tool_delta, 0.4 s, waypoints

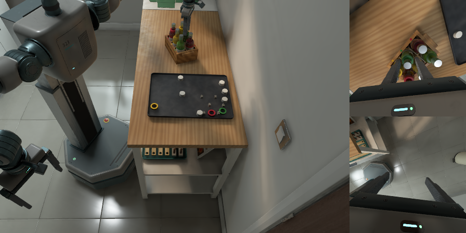R -403 790 289, 0 100 0, -45 0 -90, 128. L 109 919 1364, 0 100 0, -31 0 -95, 52. Base. Camera 1941, 3 80 59, 100 -4 0

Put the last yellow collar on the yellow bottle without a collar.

R500500500500500500500 L499546425500500500506 B500500500
